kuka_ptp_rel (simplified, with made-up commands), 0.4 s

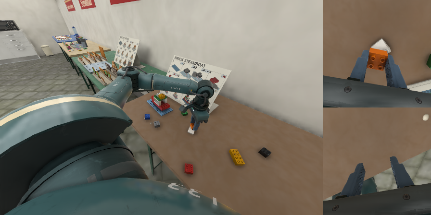R joints 112 89 -113 128 90 -89 -123, 321 -365 883, 0 0 -100, -30 -95 0, 48. L joints 81 49 -88 104 -97 87 19, 454 219 834, 0 0 -100, 58 82 0, 31. Torso joints 319. Base. Head 47 40. Camera 87 63 1257, 52 56 -64, 74 -68 0

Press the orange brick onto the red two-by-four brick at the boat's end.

L: PTP_REL {A1 0.83, A2 11.84, A3 1.41, A4 -4.61, A5 2.52, A6 0.24, A7 -49.19}
L: GRIP(20.5)
